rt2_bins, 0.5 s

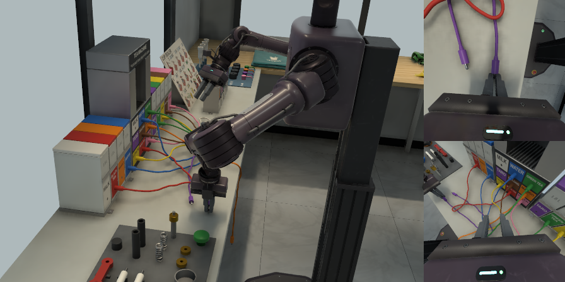R 442 -300 1014, 43 51 -74, 77 -64 0, 24. L 333 99 785, -1 -17 -99, -100 1 1, 5. Base. Camera 181 1315 1620, 11 -89 -44, -99 -15 5

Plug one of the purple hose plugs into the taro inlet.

0 128 128 128 128 128 128 199 128 128 128 128 128 128 199 128 128 128
